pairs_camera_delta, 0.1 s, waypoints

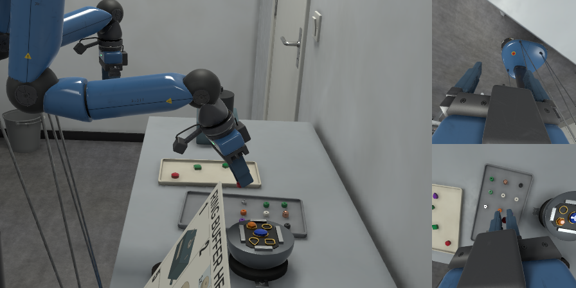R 57 70 1224, 38 78 49, 34 37 -86, 13. L -300 -150 1675, -5 93 37, 35 37 -86, 94. Base. Camera 1486, 5 -93 -37

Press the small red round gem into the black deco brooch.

R: position x=+20 y=+20 z=-46 rotation rx=-0.3 ry=+6.5 rz=+2.6 grip=-13 | L: position x=+0 y=+0 z=+0 | base forward=+0 left=+0 turn_left=+0.0
